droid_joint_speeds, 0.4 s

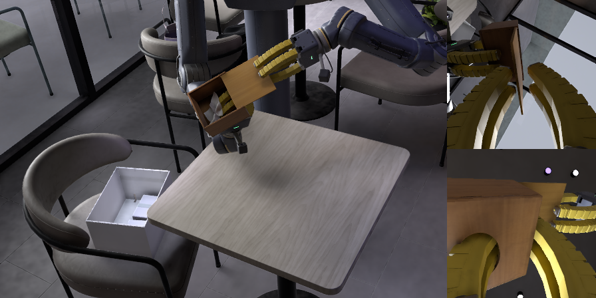R joints 21 -1 -35 74 -153 -72 -154, 593 51 314, 34 30 89, -63 77 -2, 2. L joints 38 42 -29 122 -119 64 90, 580 110 370, 43 -84 -34, 57 -4 82, 19. Camera 1761 401 1096, -74 -26 -62, -25 96 -10

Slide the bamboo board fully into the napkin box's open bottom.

[0.00, 0.00, 0.00, 0.00, 0.00, 0.00, 0.00, 1.00, 0.13, 0.17, -0.02, 0.17, -0.22, 0.27, 0.38, 0.84]
